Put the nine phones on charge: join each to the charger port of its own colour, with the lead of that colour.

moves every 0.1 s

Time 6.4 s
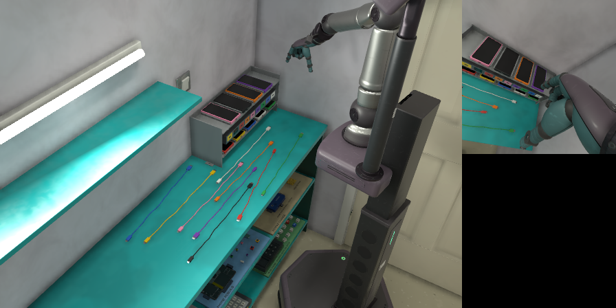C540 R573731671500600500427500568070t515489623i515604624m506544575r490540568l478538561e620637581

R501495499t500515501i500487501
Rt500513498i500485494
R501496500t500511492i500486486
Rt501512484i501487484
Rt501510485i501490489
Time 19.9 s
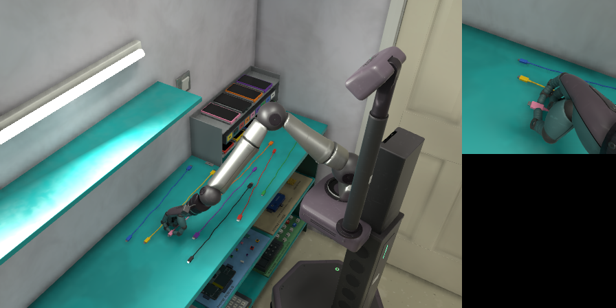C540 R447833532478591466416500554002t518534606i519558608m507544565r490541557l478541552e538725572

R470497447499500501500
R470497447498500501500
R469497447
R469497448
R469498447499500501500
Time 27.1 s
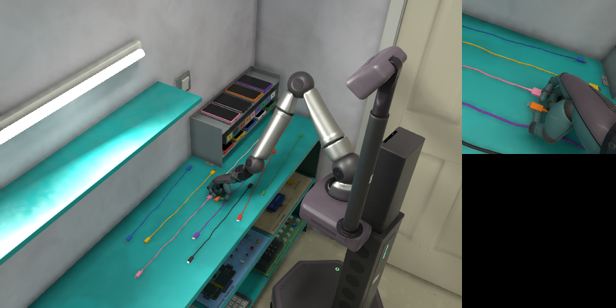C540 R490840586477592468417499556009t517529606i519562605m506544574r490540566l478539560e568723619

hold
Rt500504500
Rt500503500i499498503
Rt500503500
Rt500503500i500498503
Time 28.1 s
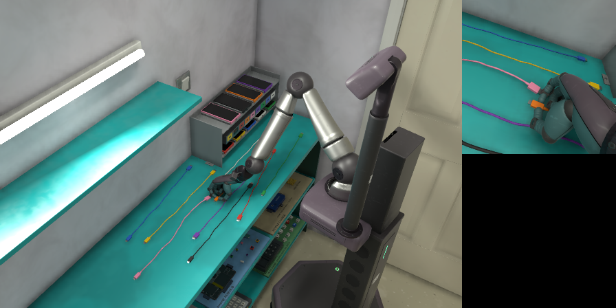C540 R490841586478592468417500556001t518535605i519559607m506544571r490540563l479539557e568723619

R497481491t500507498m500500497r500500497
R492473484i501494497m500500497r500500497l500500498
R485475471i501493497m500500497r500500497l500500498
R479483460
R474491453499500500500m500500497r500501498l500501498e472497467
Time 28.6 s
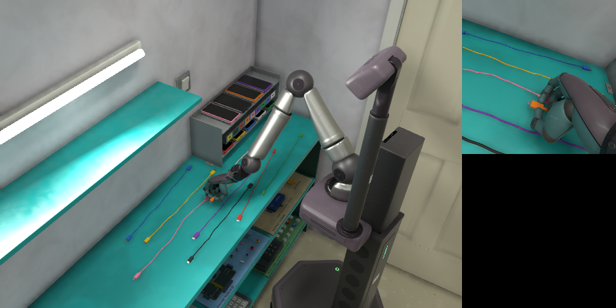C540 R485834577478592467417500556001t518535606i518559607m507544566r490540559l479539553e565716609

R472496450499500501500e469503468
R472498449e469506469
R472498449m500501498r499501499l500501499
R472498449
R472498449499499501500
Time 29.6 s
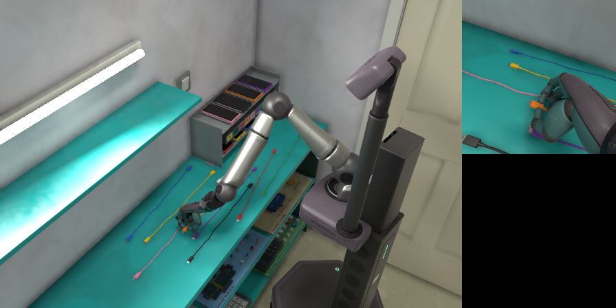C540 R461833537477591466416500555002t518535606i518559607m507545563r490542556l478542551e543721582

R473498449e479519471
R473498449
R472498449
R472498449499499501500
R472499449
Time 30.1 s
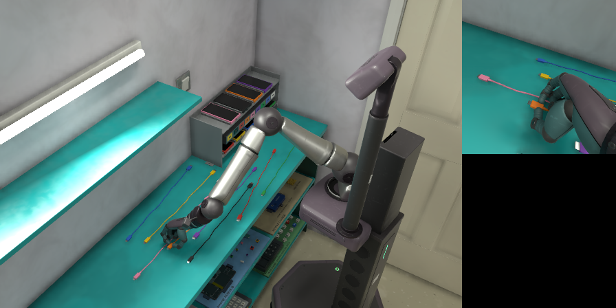C540 R449832516477591464416500554002t518535606i518559607m507545563r490542556l478542551e535729570

R472498449
R472498449
R472499449499500501500
R473501451
R477508457
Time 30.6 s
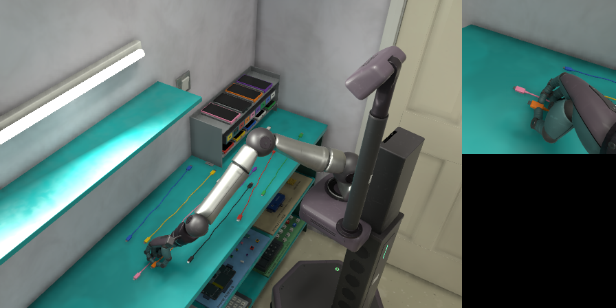C540 R437832496477590463416500554002t518535606i518559607m507545563r490542556l478542551e529741557

R482515467
R489522478
R494524488
R499518495
R501510498
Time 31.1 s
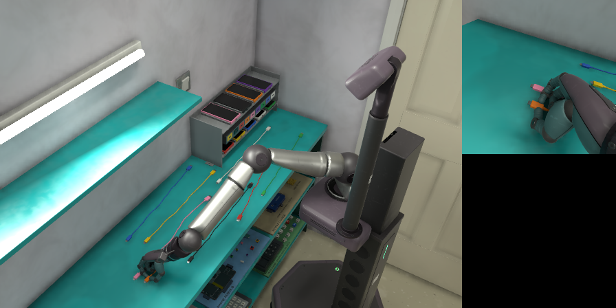C540 R432841489477590463416500554002t518535606i518559607m507545563r490542556l478542551e526753549

hold
R501500500
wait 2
Rt500504498i500496498
Rt500501500i500499500
Rt500498500i500502500
Rt500495500i499505500
Rt500491501i499508500m500499503r500499502l500499501
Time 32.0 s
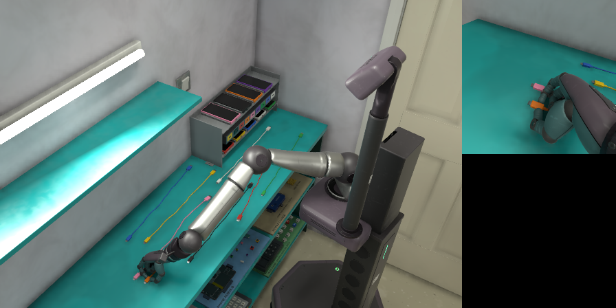C540 R432841489476590463416500554005t517533606i518561607m507545563r490542556l478542551e526753549

Ri499507500m500499506r500497503l501497503
Rt499494501i499505500m500500506r500499506l500499504
Ri500501500m500500506r500500504l500499503
R502495500m500500505r500499503l500501504
R502486500m500500504r500500502l501499504
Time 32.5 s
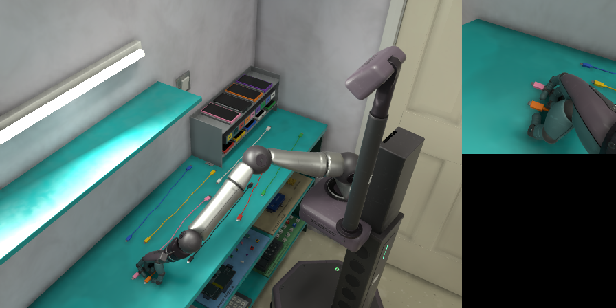C540 R432841489476590463416500554016t517525607i517568607m507544572r490540562l478540556e526753549

R502473500r500500502l501499504
R501458500t501501500r500500502
R501458500r500500502
R501470500
Rr500501501
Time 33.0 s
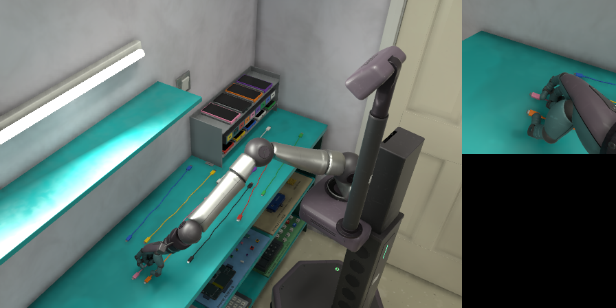C540 R432828489476590463416500554015t517525607i517568607m507544574r490540565l479539560e528746551

Rt500501500
hold
hold
R511497520501500500500
R521497540502499499500
R529496559
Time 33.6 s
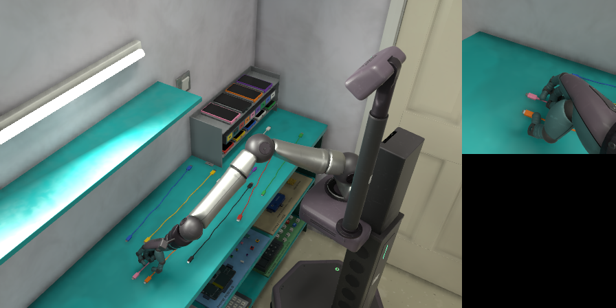C540 R434827493476590464416499554015t518526607i517568607m507544574r490540566l479539560e529742555

R533496564502499498500
R534497565503500498500
R534497564503500498500
R533497564503500498500
R533497564503499498500
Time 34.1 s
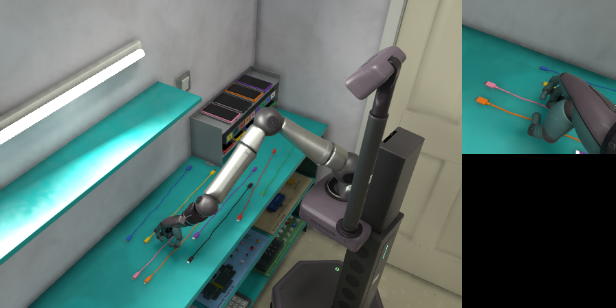C540 R448826518478592467415499553015t518526607i517568607m507544574r490540566l479539560e536727571

R533497565503499497500
R533497565503499497500
R533497565503500498500
R533497564503500498500
R533497564503500498500
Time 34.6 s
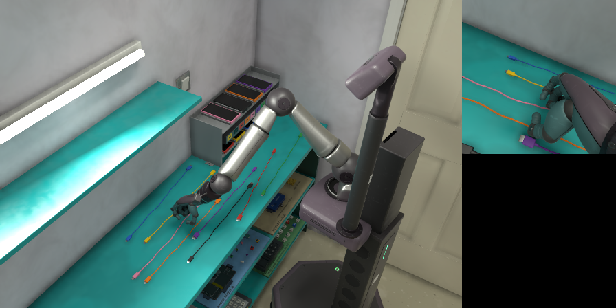C540 R461825544481594470415500553015t518526607i517568607m507544574r490540566l479539560e548717584

R533497564503499498500
R533497565503499498500
R533497565503499498500
R533497565504500498500
R534498564504500498500
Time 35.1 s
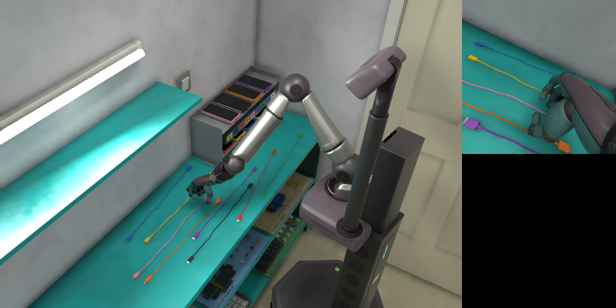C540 R474824570484595474415500552015t518526607i517568607m507544574r490540566l479539560e560709593

R534498564503500498500
R533497564503499498500
R533497565503499498500
R533498564503499498500
R533503563503500498500
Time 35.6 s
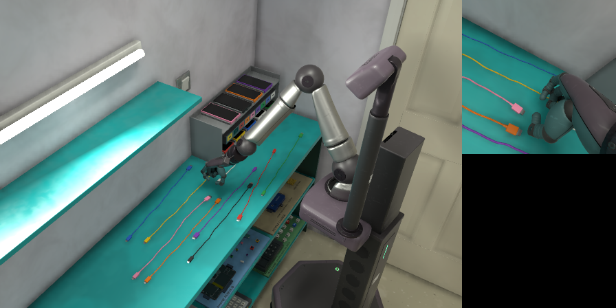C540 R487824596487597478414500551015t518526607i517568607m507544574r490540566l479539560e573705601

R531508560503500498500
R527516553503500499500
R522521544
R515518529502500499500
hold
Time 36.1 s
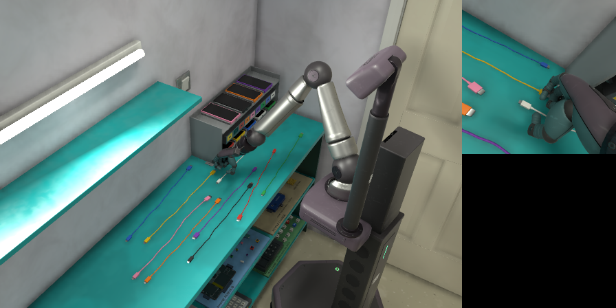C540 R497830616489598482414500551015t518526607i517568607m507544574r490540566l479539560e582710614

hold
R502501500
hold
hold
R495505496t500502499i500499500e496509507
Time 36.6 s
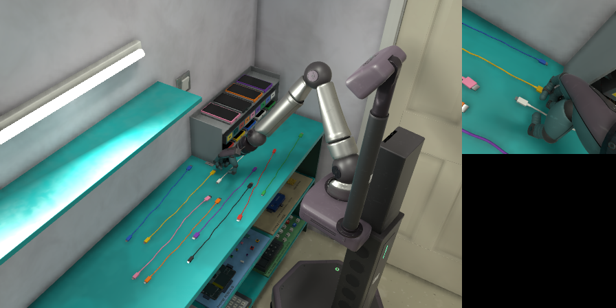C540 R498831617490598482414500551015t518526607i517568607m507544574r490540566l479539560e582710615

R489511492500501501500t500504499i501496499m500500499r500500499l500501498e489514510
R485517489500502501500t500501499i500499499m500500501r500500501l500501500e484519512
R486520490500503500500t500504499i500496499m500500499r500500499l500500499e481520511
R490520492500502500500t500499500i500499500m500500501r500500501l500500501e485521512
R494519496t500502499i500497499m500500498r500500498l500500499
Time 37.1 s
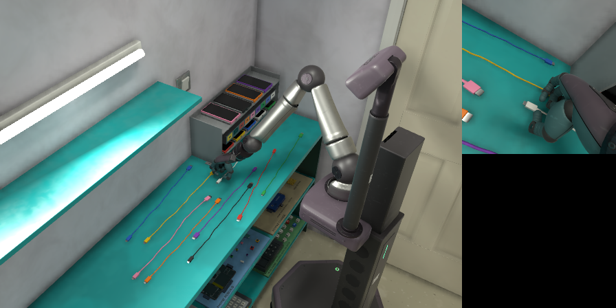C540 R493837614489598482415500553009t518530605i518564607m507544573r490540565l478539559e576717619

R498516498t500498501i500502501m500500501r500500501l500500501
R499512499
R501507500
hold
R501502500
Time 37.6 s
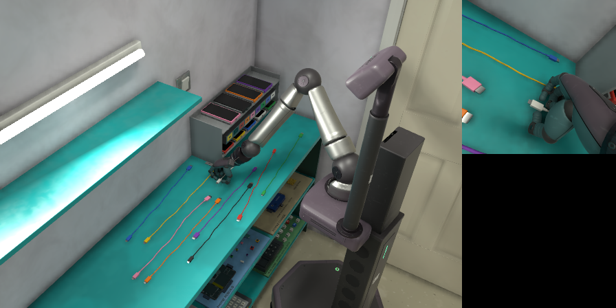C540 R492841614489598482415500553011t518529606i518566607m507544574r490540566l478539560e575721622

hold
Rt500504501i500496501
hold
Ri500495500
Rt499503500i500495500
Ri501495500
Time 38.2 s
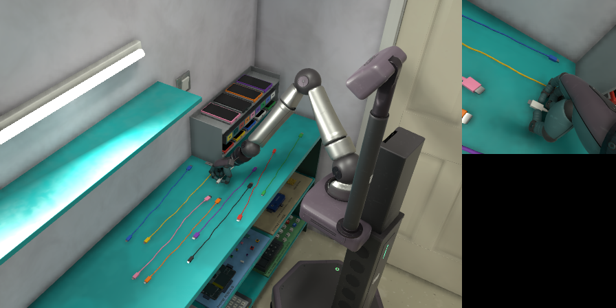C540 R492841614489598482415500553005t518532606i518560608m507544574r490540566l478539560e575721622

Rt500498500i501495500
R502502499t500498500i500500501
Rt500502499i500499499m500500499r500500499l501500499
Rt500506498i500497498m500500497r500500497l501500497
Rt501507498i501494497
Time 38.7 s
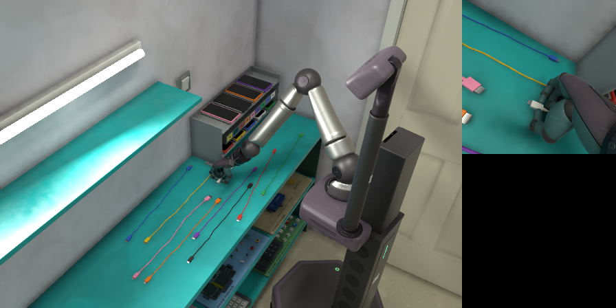C540 R492842614489598483415500553003t518533605i519558607m507544573r490540565l479539558e575721622

R502499499m500500497r500500497l501500497
R502495499t500506498i501493497m500500497r500500497
R499486495i501492497m500500497r500500497l500500498
R494475489499500501500t500505498i501493497m500500497r500500497l500500498
R486472478t500503499i501496498m500500497r500500497l500500498
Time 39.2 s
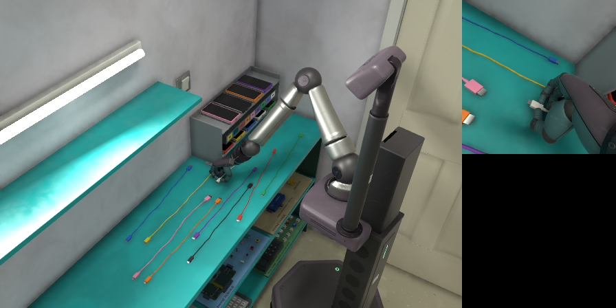C540 R492839613489598482415500553002t518534606i518557608m507544568r490540560l479539555e575718619

R478479466498500501500t500502499m500500497l500501498
R472488456497500501500m500500497r500501498e475494474
R469495451497500502500l500501499e472502480
R469498449497500502500r499502500e471507482
R468498449497500502500
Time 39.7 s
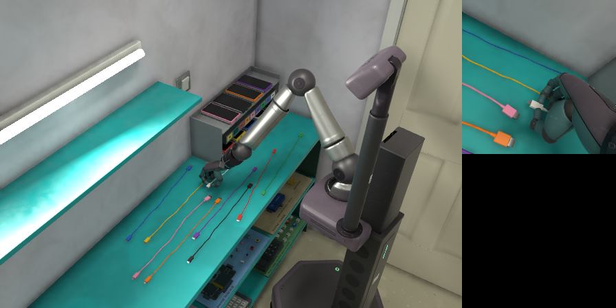C540 R481833597487597479415500553002t518534606i519557608m507544564r490541558l479541552e566715609

R468498449497500502500
R468498449497500502500
R469499449497500503500e472512480
R468498449497500503500e473514481
R469498450496500502500e473515481
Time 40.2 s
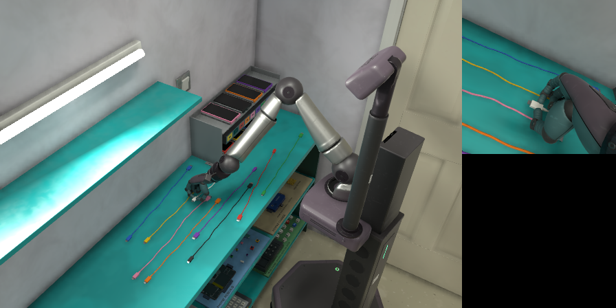C540 R467833576484596475415500553002t518534606i519557608m507544564r490542558l478541552e554719600

R468498449496500502500e473515478
R468498449497500502500e474516477
R468499449497500503500
R469499450497501502500
R469498450497501502500
